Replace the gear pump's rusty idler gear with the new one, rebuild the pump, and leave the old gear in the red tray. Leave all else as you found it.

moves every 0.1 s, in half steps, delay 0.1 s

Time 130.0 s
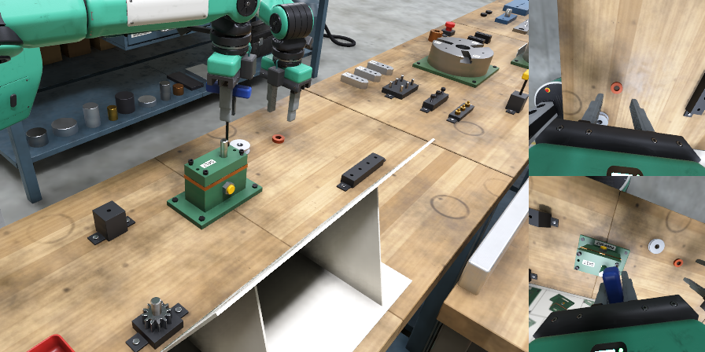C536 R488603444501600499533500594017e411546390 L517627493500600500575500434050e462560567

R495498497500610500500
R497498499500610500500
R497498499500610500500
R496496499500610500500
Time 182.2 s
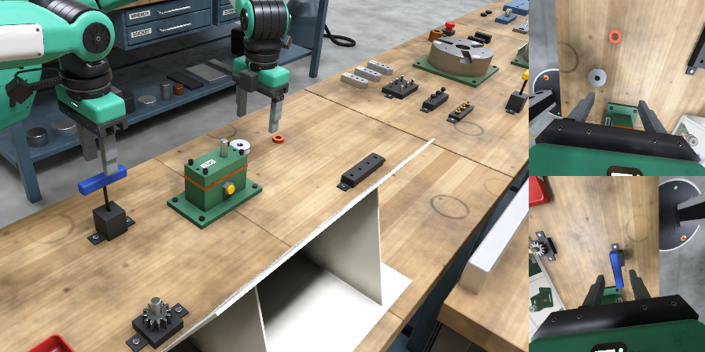C536 R439607404501600500425501566045e377541336 L501618464500600500575500434080e467552552

L449472413500500500500e513478429
L449470413e510476426
L452472416e508478426
L454474422e504480427
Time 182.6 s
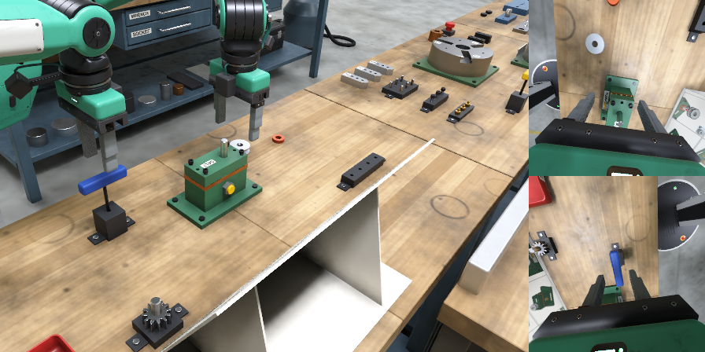C536 R439606404501600500425500566045e377540336 L491612446500600500575500434080e469547538

L460478435
L473484454
R498498501 L483490474
hold
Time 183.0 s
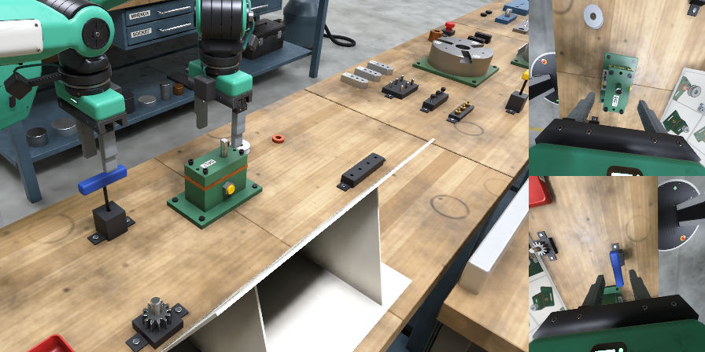C536 R439606404501600500425500566045e377540336 L484608433500600500575500434080e470543525

L497496499
hold
L498498501
hold
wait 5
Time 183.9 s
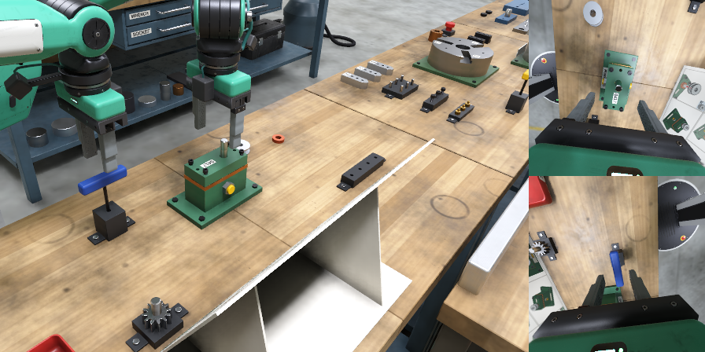C536 R439606404501600500425500566045e377540336 L484608433500600500575500434080e470543524

L499498503
hold
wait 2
L498512501
L498526501
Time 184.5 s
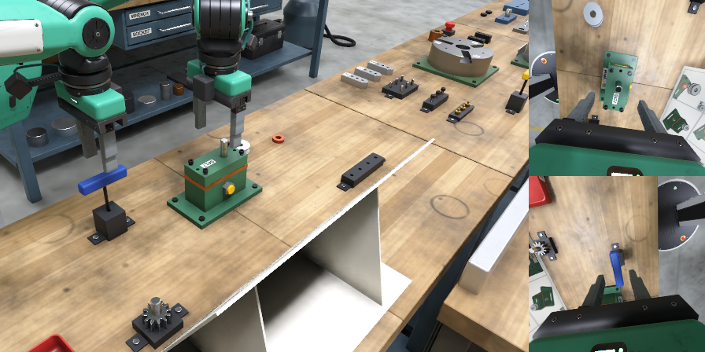C536 R439606404501600500425500566045e377540336 L484608433500600500575500434080e470543525

L498542501
L498552501e508518493
L496552501
L498544501
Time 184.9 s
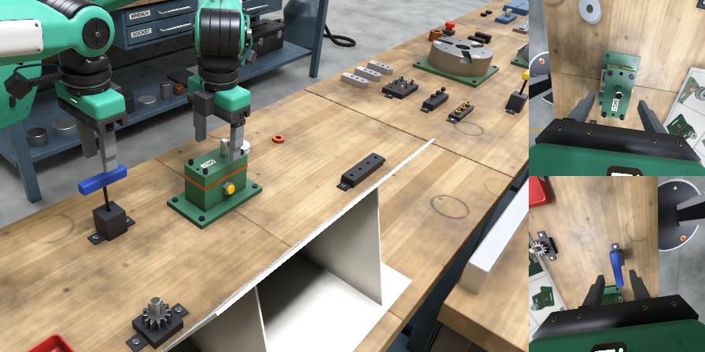C536 R439606404501600500425500566045e377540336 L484617433500600500575500434080e471546524

L498534501
L498524501
L498510501
hold
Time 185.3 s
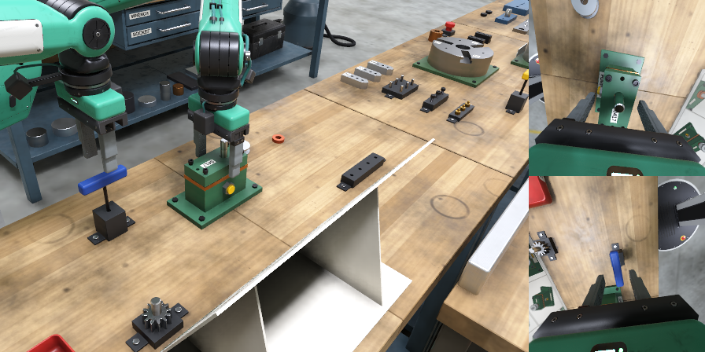C536 R439606404501600500425500566045e377540336 L484624433500600500575500434080e473550523

hold
L498498501500500500460
L498498501500500500460
L498500501500500500460
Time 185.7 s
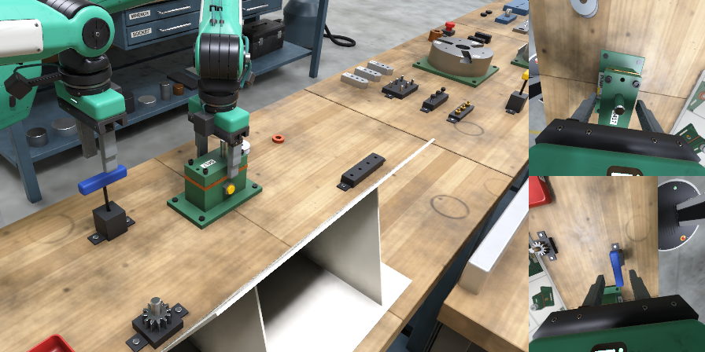C536 R439606404501600500425500566045e377540336 L484625433500600500575500434062e473550524

L496498499500500500460
L496496499500500500490
L497484499500500500490
L498466501500500500490
R496498501 L498442501e490474501
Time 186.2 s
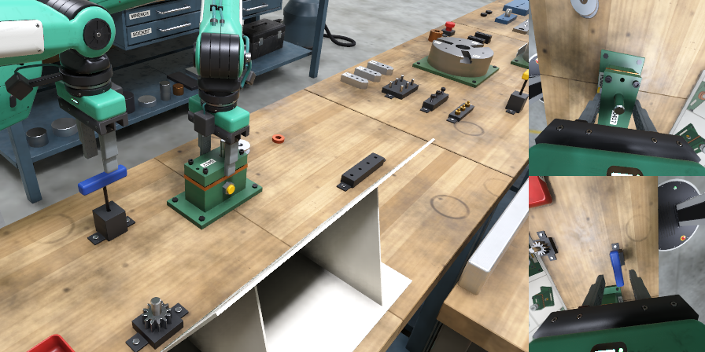C536 R439606404500600500425500566045e377540336 L484624433500600500575500434056e473550524

L496420501
L499414504
L508422512
L530452536e494492527
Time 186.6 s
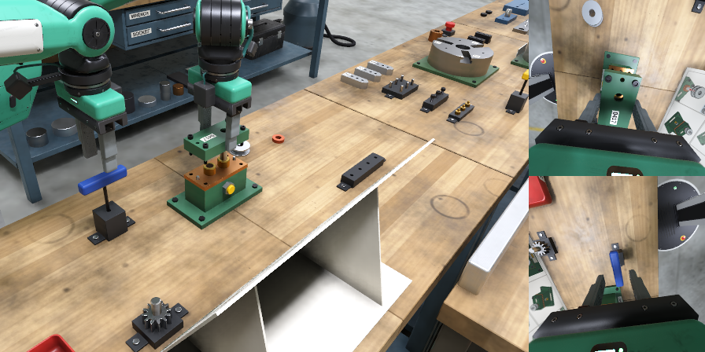C536 R439606404501600500425500566045e377540336 L485609434500600500575500434056e470544525

L555480562e496504545
L572500576e500518552
L577510572e503526543
L580532548e510532518
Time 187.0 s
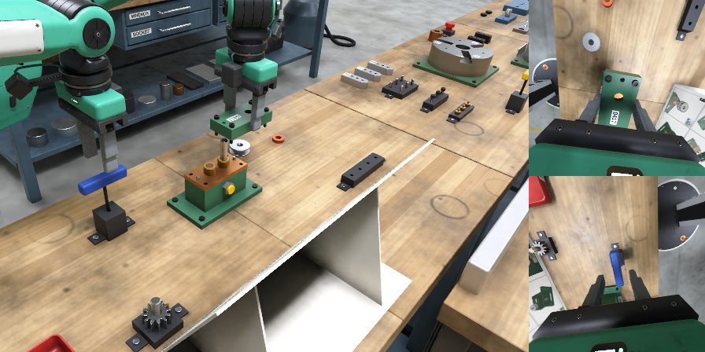C536 R439606404501600500425500566045e377540336 L497607447500600500575500434056e469545534

L581552523e516538491
L585562509e521542472
L583564503e520542464
L576564503e518542463
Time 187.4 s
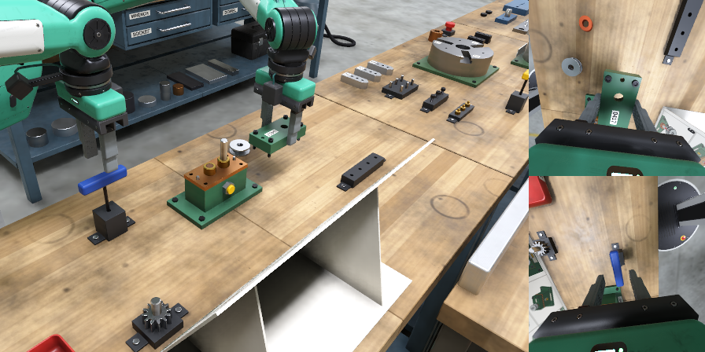C536 R439606404501600500425500566045e377540336 L516619452499600500575501434056e472552535

L568564503e517544461
L544564501e513540469
L518560498e510538480
L501544496499500498500e506528487
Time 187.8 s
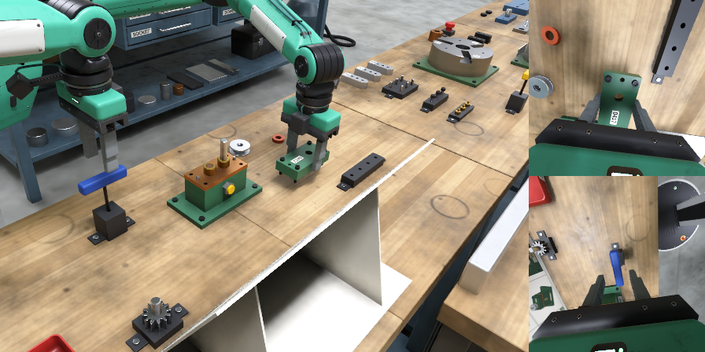C536 R439606404501600500425500566045e377540336 L528635453500600500575501434056e475561529

L495528497e505520490
L495520497e503514491
L496516499e503512491
L495506497e503506489
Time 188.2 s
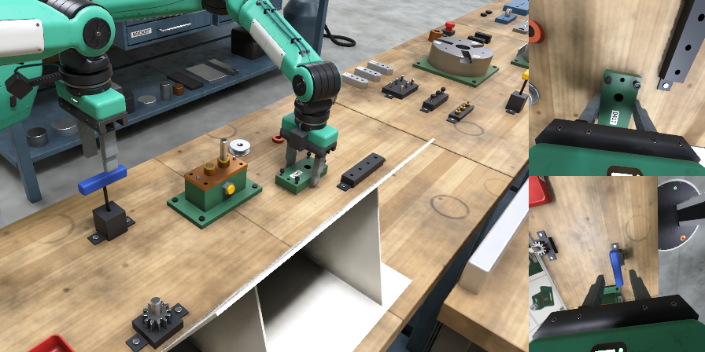C536 R439606404501600500425500566045e377540336 L528643453500600500575500434056e476565528

hold
L497498499
hold
L497504499500500500524
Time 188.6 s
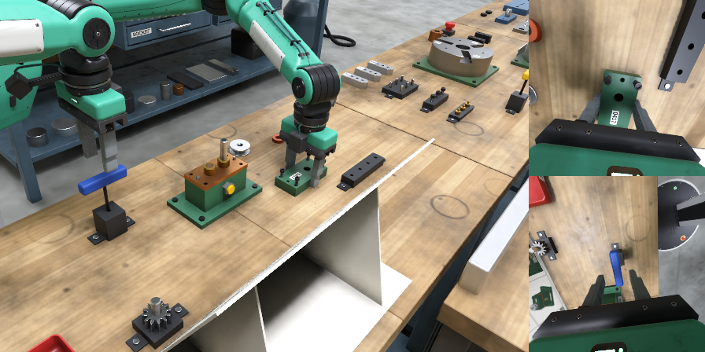C536 R439606404501600500425500566045e377540336 L528643453500600500575500434056e476566528

hold
hold
hold
L496494501
L496482501
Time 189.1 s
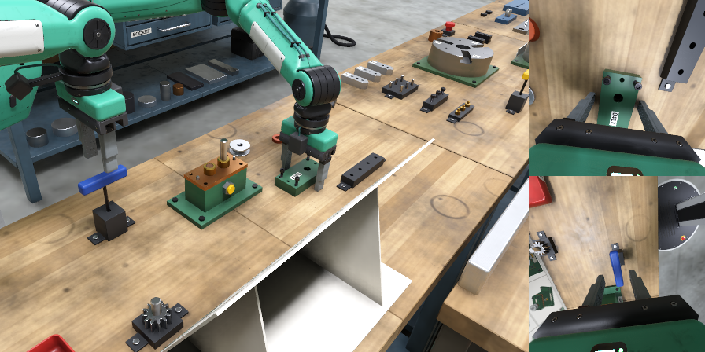C536 R439606404501600500425500566045e377540336 L528644453500600500575500434080e477566528

L498464501
L497442499
L493424498e493468498
L474424490e491462499
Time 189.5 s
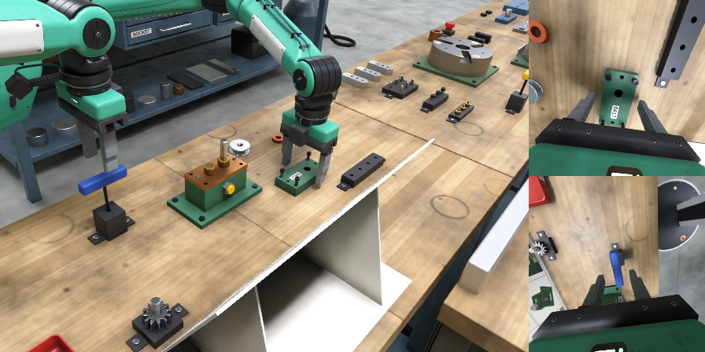C536 R439606404501600500425500566045e377540336 L528637453500600500575500434080e476564529

L453430479e491464499
L432444471e492468501
L420454465e491470499
L413462463e492474494
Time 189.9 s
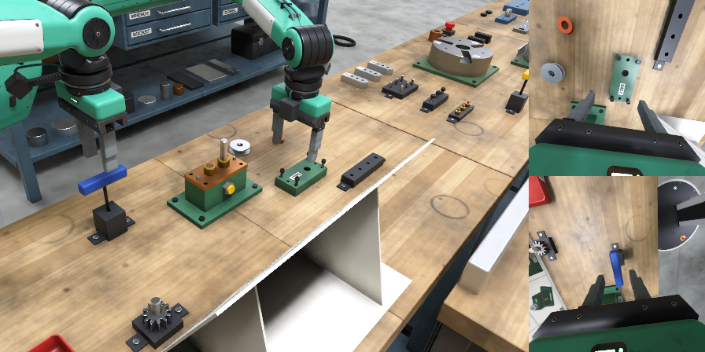C536 R439606404501600500425500566045e377540336 L520623449500600500575500434080e474555530

L410464461e492474488
L412464461e493474485
L413464463e494474481
L418464465e493476479
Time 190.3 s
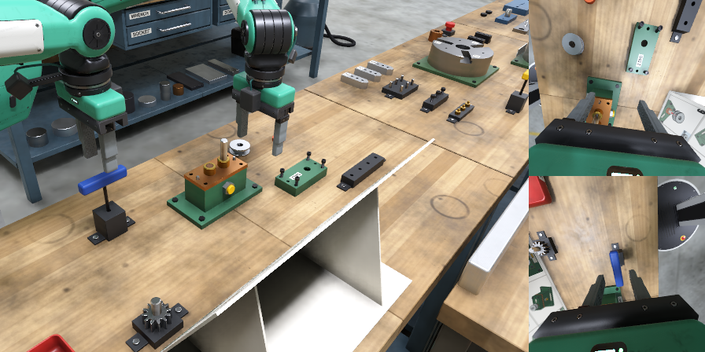C536 R439606404501600500425500566045e377540336 L501615441501600500575499434080e472549529

L425468467e493478477
L442476475
L464484484
L481490493
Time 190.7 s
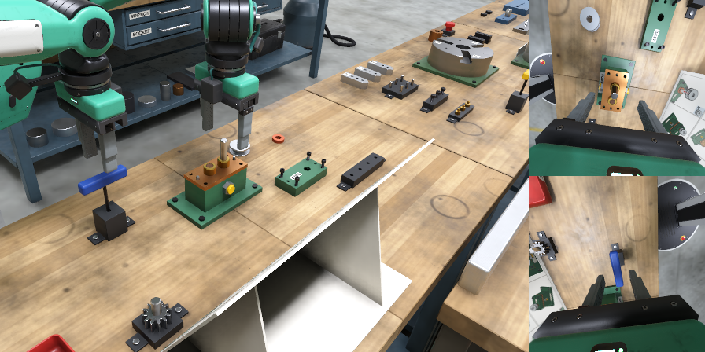C536 R439606404501600500425500566045e377540336 L486609434501600500575500434080e470543525

hold
hold
hold
hold
hold
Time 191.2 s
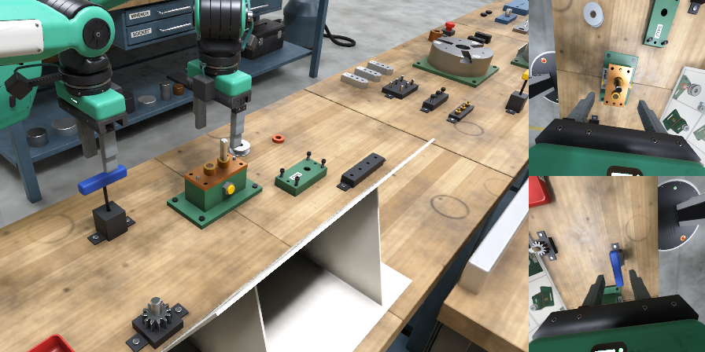C536 R439606404501600500425500566045e377540336 L484608433500600500575500434080e470543525

hold
R498498501 L497512499
L495530497
L496548499
L498558501e510524491
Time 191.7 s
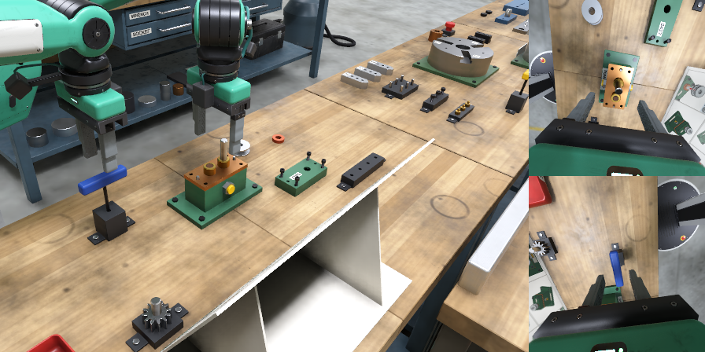C536 R439606404501600500425500566045e377540336 L484613433500600500575500434080e470544524

L498560501e510522491
L497554499e510522491
L498540501
L498526501
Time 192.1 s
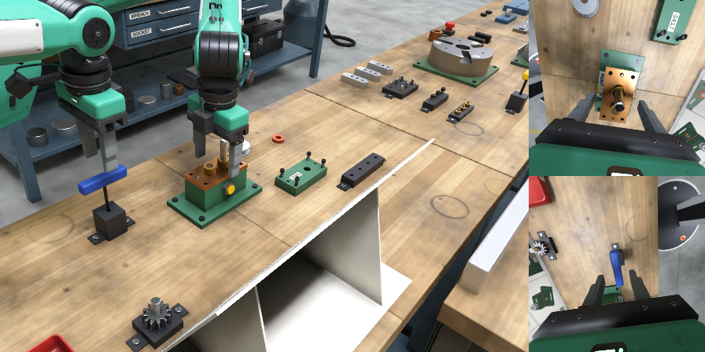C536 R439606404501600500425500566045e377540336 L484625433500600500575500434080e472549523

L498514501
hold
hold
hold
R498498501500500500491 L498496501500500500460
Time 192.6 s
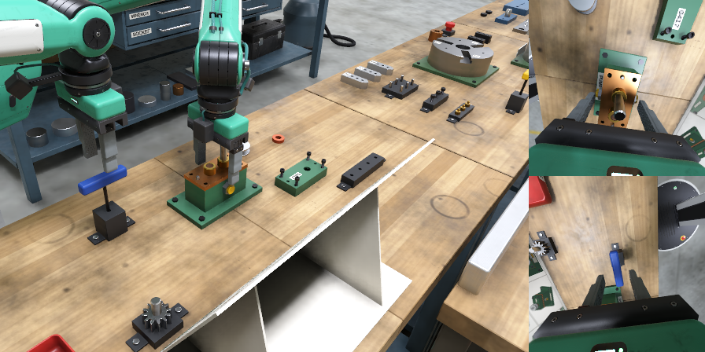C536 R439606404501600500425500566045e377540336 L484628433500600500575500434080e473551523

L498496501500500500460
L498498501500500500460
L498498501500500500490
L498490501500500500490
L498478501500500500490
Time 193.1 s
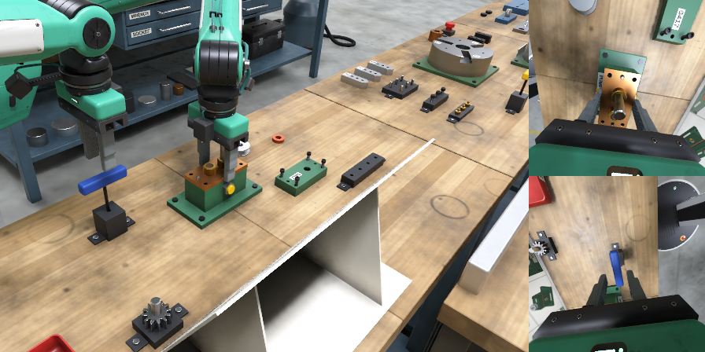C536 R439606404501600500425500566036e377540336 L484628433500600500575500434058e473551523

L497456499
L496436501
L496422501e488468502
L498418501e485466500
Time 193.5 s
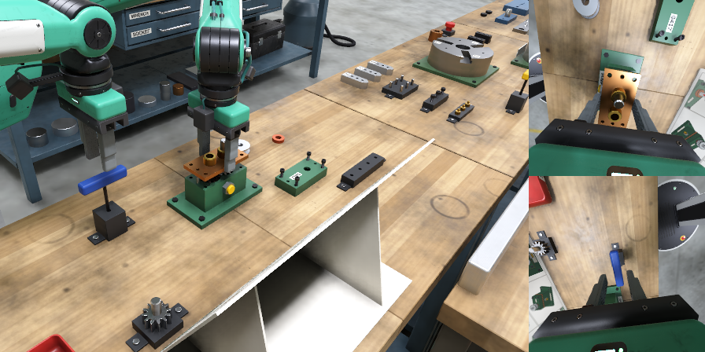C536 R439606404500600500425500566036e377540336 L484620433500600500575500434058e472548524

R504498505 L510430512e488476510
R519500513 L530454535e494492527
R539500525 L547476556e497506545
R558502538 L557492568e499514549
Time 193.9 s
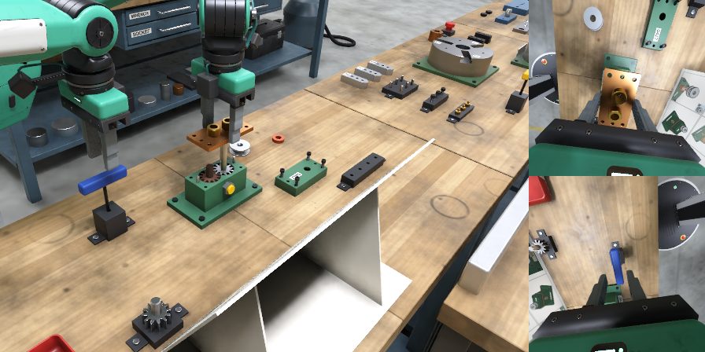C536 R441606405501600500425500566036e379540338 L487607436500600500575500434058e470543528

R571502547 L560498571e499516549
R579502550 L558496570e498518547
R581500550 L558496570e497518543
R583502551 L558496570e496516539
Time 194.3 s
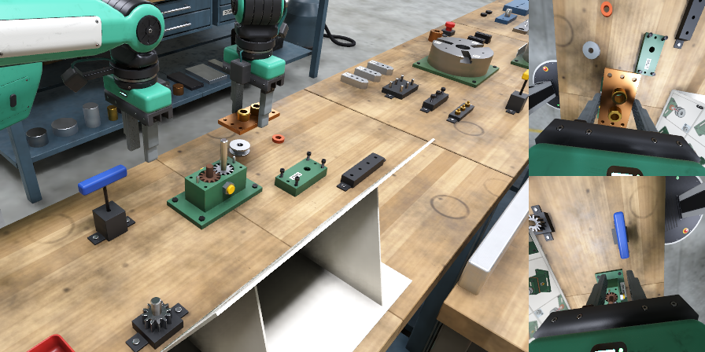C536 R456607414500600500425500566036e391542349 L500607451500600500575500434058e469546539

R581502550 L559496567499500498500e496516535
R575502545 L557496566e497516530
R562500537 L548496558e497512522
R544498526 L535496543
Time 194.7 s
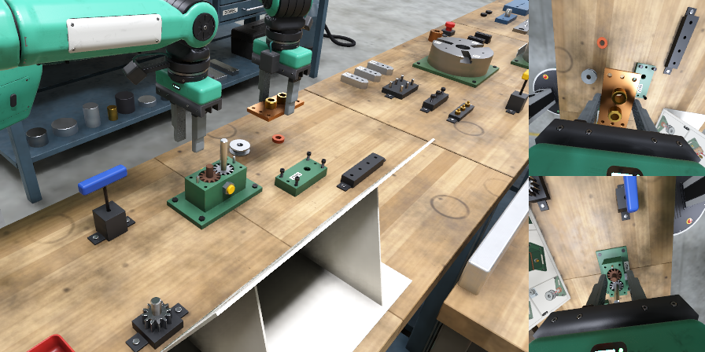C536 R474608425500600500425500566036e403546365 L513607466500600499575500434058e468550548

R523498514 L521494525
R506498505
L498494501
L496494499
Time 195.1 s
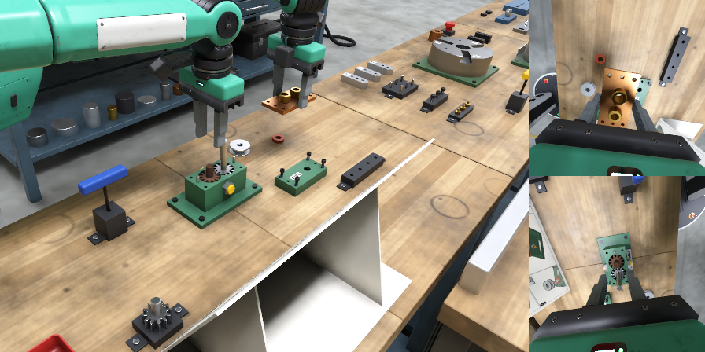C536 R481608429500600500425500566036e407548372 L519607472500600499575500434058e467551551

R497496499
hold
hold
hold
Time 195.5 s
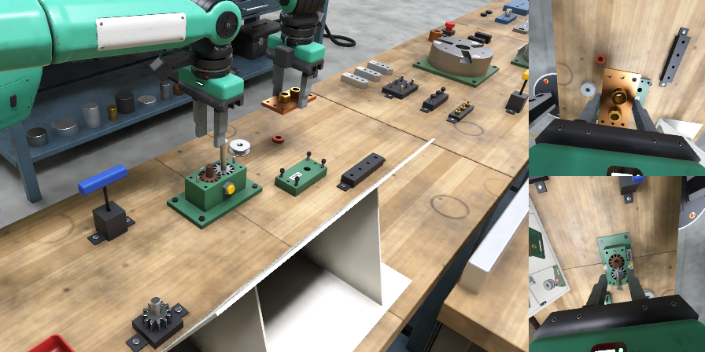C536 R481608429500600500425500566036e407548372 L519607472500600500575500434058e467551551

hold
hold
R495498497 L495494497
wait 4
R497510499
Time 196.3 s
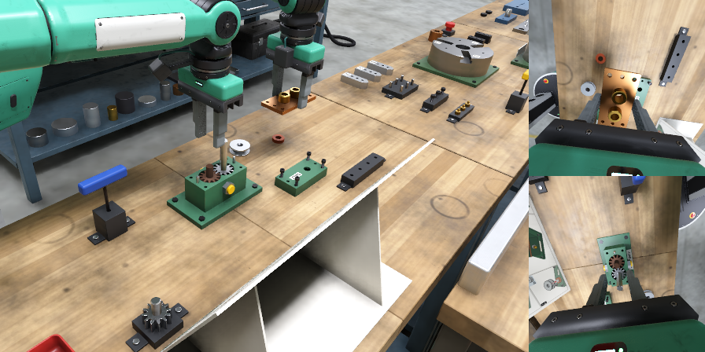C536 R481608428500600500425500566036e407548371 L519607472500600500575500434058e467551551

R497526497
R495546497
R495556497
R495558497
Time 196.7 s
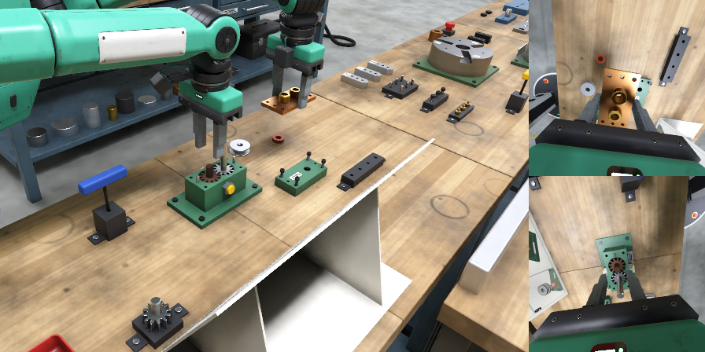C536 R480615428500600500425500566036e407550371 L519607472500600500575500434058e467551551

R497552499
R496538499
R496526499
R497512499
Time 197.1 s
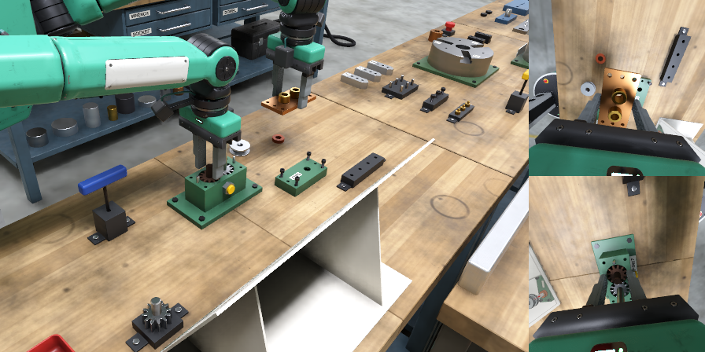C536 R480625428500600500425500566036e409556370 L519607472500600500575500434058e467551551

hold
hold
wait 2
R496496499499500498464
hold
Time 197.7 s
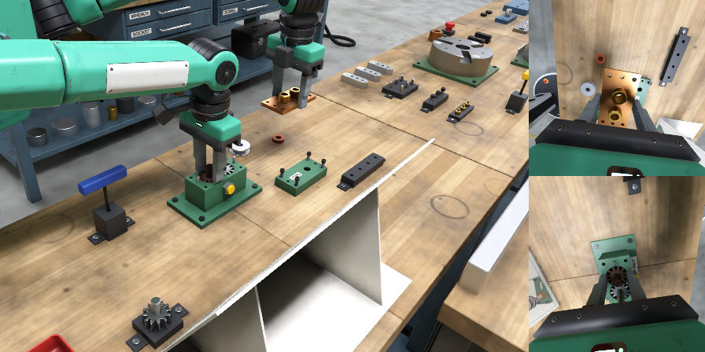C536 R481626428500600500425500566036e409557370 L519607472500600500575500434058e467551551

hold
hold
R497496499
R497484499
R497466499
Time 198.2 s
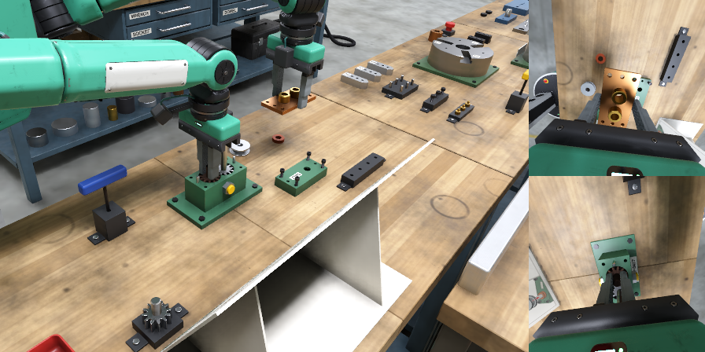C536 R480626428501600500425501566013e409556369 L519607472500600500575500434058e467551551

R497444499500500500500 L496492499
R494428495500498500500
R488428483500492500500
R482440462500484500500
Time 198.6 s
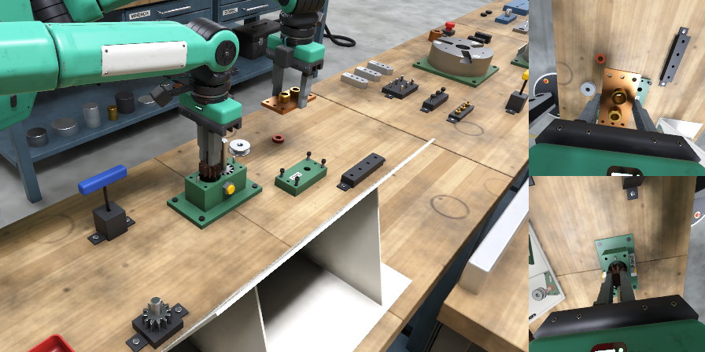C536 R480616428501600500425501566013e408552370 L519607472500600500575500434058e467551551

R469468430500472500500
R460494406500462500500e459500425
R456508394500458500500e452508416
R457506396500456500500e452514421
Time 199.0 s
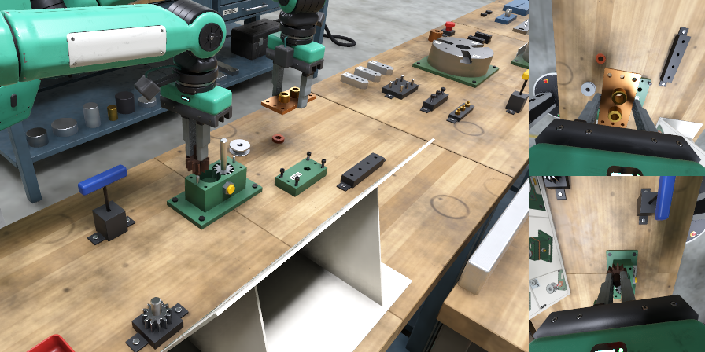C536 R475609414501600499413501550013e400549358 L519607472500600499575500434058e467551551

R455506399500456500500e449516424
R455508399499458503500
R457508396499458503500
R456508394500456500500
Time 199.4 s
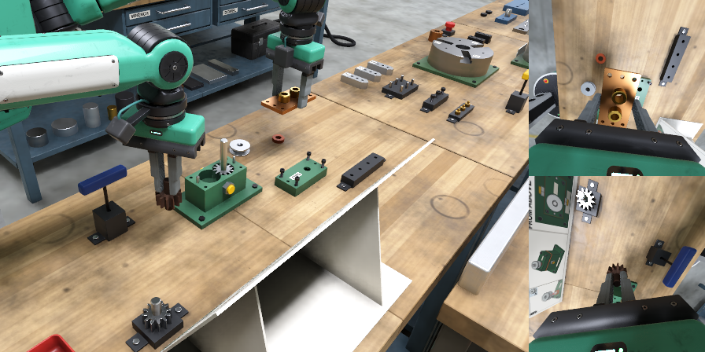C536 R466612392501600499402501520013e388551341 L519607472500600500575500434058e467551551

R456506394500456500500
R455506397500458500500e437516447
R455506399500458500500
R457506398500456500500
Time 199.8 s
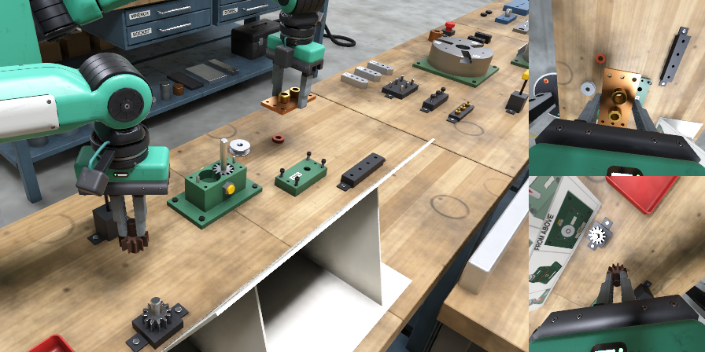C536 R457614370501600500401501488013e374556327 L519607472500600500575500434058e467551551

R456508394500456500500
R457508396500456500500
R457508396498456501500e442518470
R457506398498458501500e446514475
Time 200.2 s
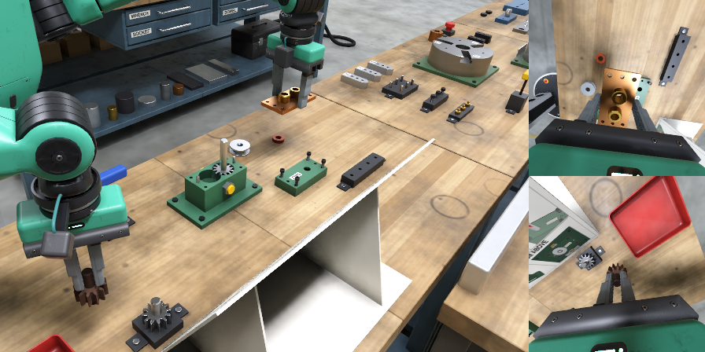C536 R448616348501600500410501456013e359561318 L519607472500600500575500434058e467551551

R458506400498458501500e447516477
R460506408500462500500e454518481
R469504430500470500500
R479502454500480500500
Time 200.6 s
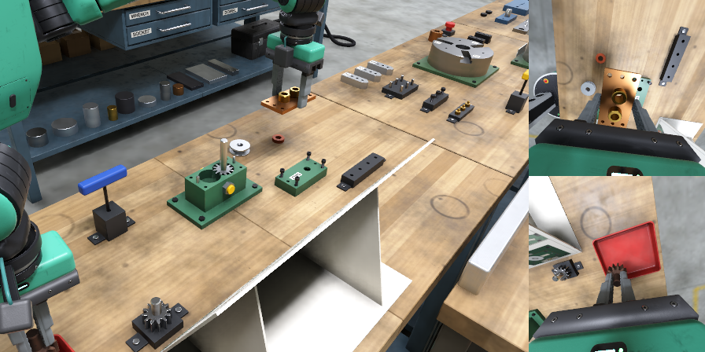C536 R440618327501600500427500432013e347564312 L518607472500600500575500434058e467551551

R489498478498490501500
hold
hold
hold
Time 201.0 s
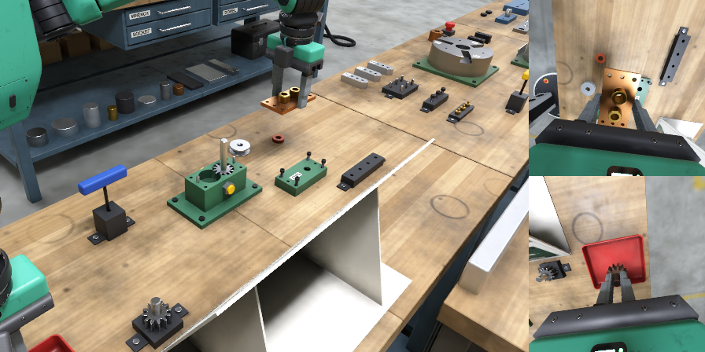C536 R437619320500600499434500425013e344565311 L518607472500600500575500434058e467551551

hold
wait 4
R499496504
hold
hold
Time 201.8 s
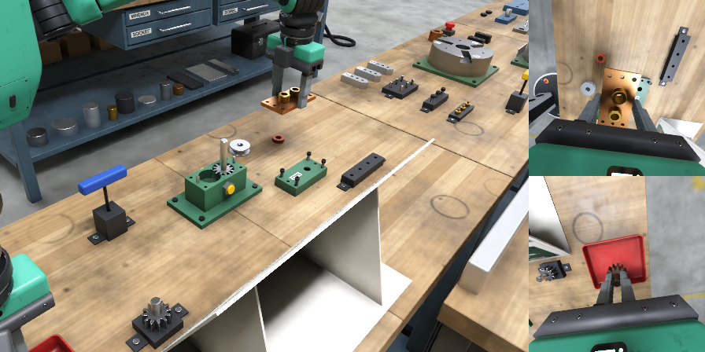C536 R437619321500600499434500425013e344565311 L518607472500600500575500434058e467551551

hold
R497510505
R496526508
R496542508
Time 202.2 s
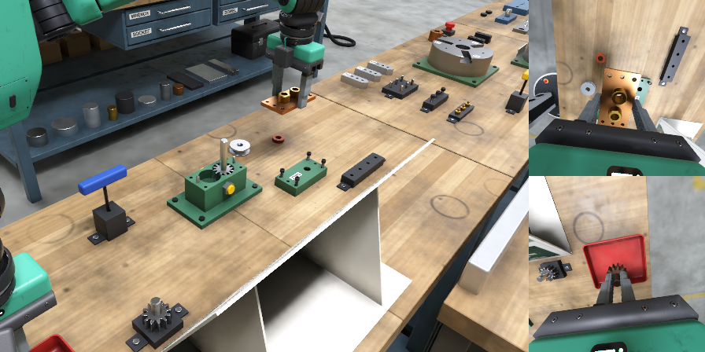C536 R437620321501600499434500425013e344565311 L518607472500600500575500434058e467551551

R495548504
R496542501
R496528501
R497520503
